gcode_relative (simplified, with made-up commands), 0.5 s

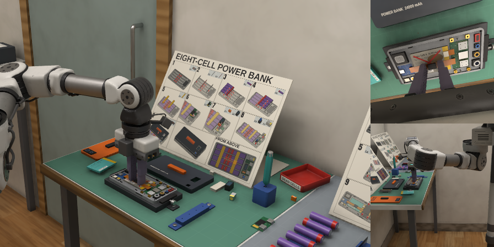R 602 21 889, 0 0 -100, 26 -96 0, 22. Base. Camera 132 -912 1466, 51 77 -38, 84 -53 3

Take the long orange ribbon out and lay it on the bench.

G91 G1 X0.0 Y0.0 Z0.0 A0.0 B0.0 C0.0 S0.0
